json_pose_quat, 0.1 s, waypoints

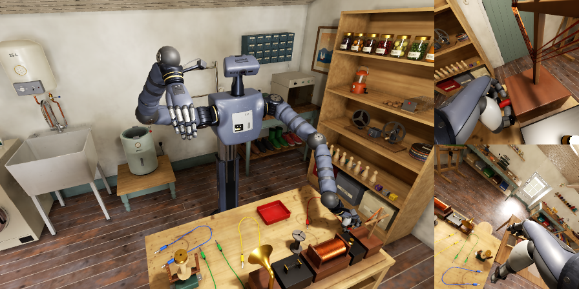R 499 -385 1497, 0 0 -100, 100 0 0, 96, tips 15 -12 123, 21 106 124, 4 106 125, -13 107 122, -28 104 102. L 696 297 891, 35 1 -94, 4 -100 0, 11, tips 16 -29 106, 18 -65 107, 6 -44 72, -10 -41 63, -22 -40 57. Base. Camera 1133 -510 1798, -82 28 -50, 35 94 -4
{"right": {"position": [0.499, -0.385, 1.497], "rotation": [0.000, -0.707, -0.707, 0.000], "gripper": 0.096, "thumb": [0.015, -0.012, 0.123], "index": [0.021, 0.106, 0.124], "middle": [0.004, 0.106, 0.125], "ring": [-0.013, 0.107, 0.122], "little": [-0.028, 0.104, 0.102]}, "left": {"position": [0.696, 0.297, 0.891], "rotation": [0.001, -0.984, -0.020, -0.177], "gripper": 0.011, "thumb": [0.016, -0.029, 0.106], "index": [0.018, -0.065, 0.107], "middle": [0.006, -0.044, 0.072], "ring": [-0.010, -0.041, 0.063], "little": [-0.022, -0.040, 0.057]}, "base": [0.000, 0.000, 0.000]}

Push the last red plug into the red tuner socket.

{"right": {"position": [0.499, -0.385, 1.498]}, "left": {"position": [0.686, 0.297, 0.904], "rotation": [0.003, -0.985, -0.021, -0.174], "thumb": [0.017, -0.029, 0.106], "index": [0.018, -0.065, 0.108], "middle": [0.006, -0.044, 0.073], "ring": [-0.010, -0.041, 0.064], "little": [-0.021, -0.039, 0.058]}, "base": [0.000, 0.000, -0.001]}
